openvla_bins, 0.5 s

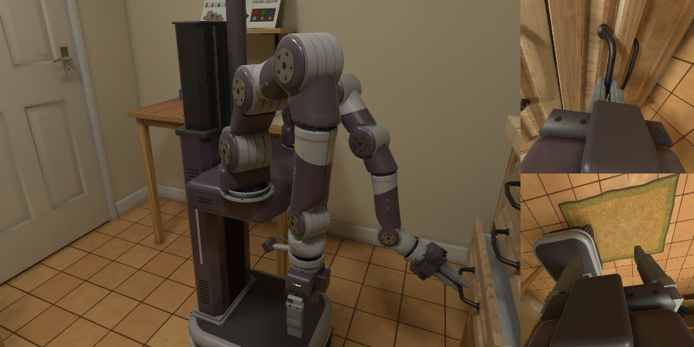R 91 289 743, 2 92 39, -44 35 -83, 94. L 545 301 980, 79 59 -18, -42 73 53, 12. Base. Camera 1167, -2 -92 -38

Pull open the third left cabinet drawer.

128 128 128 128 128 128 255 97 122 142 129 127 130 1 128 128 128
